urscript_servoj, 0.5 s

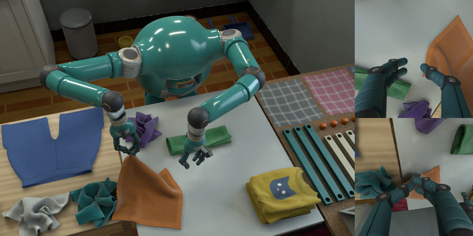R joints 118 104 -65 119 106 -84 -44, 482 -311 922, 25 12 -96, -1 99 12, 0, tips 0 -6 143, 12 4 144, -12 9 146. L joints 138 26 -81 64 -80 87 -2, 579 -98 894, 13 -8 -99, 34 -93 12, 26, tips 0 22 146, 12 -21 146, -12 -21 146. Torso joints 303. Base. Camera 1166 -357 1993, -58 19 -79, 29 96 2
servoj([2.0641, 1.8089, -1.1359, 2.0798, 1.8439, -1.4595, -0.7638]) # right
rq_move(255) # right
set_thumb([0.000, -0.006, 0.143]) # right
set_index([0.012, 0.004, 0.144]) # right
set_middle([-0.012, 0.009, 0.146]) # right
servoj([2.4061, 0.4624, -1.4100, 1.1174, -1.3902, 1.5219, -0.0358]) # left
rq_move(201) # left
set_thumb([0.000, 0.022, 0.146]) # left
set_index([0.012, -0.021, 0.146]) # left
set_middle([-0.012, -0.021, 0.146]) # left
set_torso([0.303])
set_base([0.000, 0.000, 0.0000])

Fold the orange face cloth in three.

servoj([2.0545, 1.8745, -1.1265, 2.1383, 1.8650, -1.4238, -0.7668]) # right
set_thumb([0.000, -0.004, 0.143]) # right
set_index([0.012, 0.005, 0.145]) # right
set_middle([-0.012, 0.005, 0.144]) # right
servoj([2.4166, 0.4050, -1.4246, 1.0985, -1.4083, 1.5659, -0.2448]) # left
rq_move(202) # left
set_index([0.012, -0.022, 0.147]) # left
set_middle([-0.012, -0.022, 0.146]) # left
set_base([0.000, 0.000, 0.0003])
